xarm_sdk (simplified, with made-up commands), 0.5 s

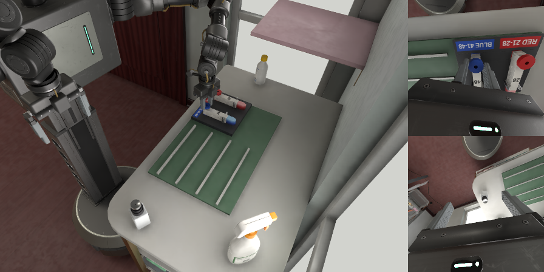R 340 -160 404, 0 0 -100, 0 100 0, 110. L 365 392 78, 1 0 -100, 13 99 0, 32. Base. Camera 908 -328 952, -39 51 -77, 78 63 2
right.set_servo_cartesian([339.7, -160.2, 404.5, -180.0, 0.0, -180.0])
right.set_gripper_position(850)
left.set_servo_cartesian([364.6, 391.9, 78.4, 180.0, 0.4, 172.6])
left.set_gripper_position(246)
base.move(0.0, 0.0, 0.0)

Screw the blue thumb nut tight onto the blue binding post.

right.set_servo_cartesian([339.8, -160.3, 404.4, -180.0, 0.0, -180.0])
left.set_servo_cartesian([364.8, 391.0, 78.1, 179.9, 0.3, 106.2])
left.set_gripper_position(1)
base.move(-0.2, 0.0, 0.0)
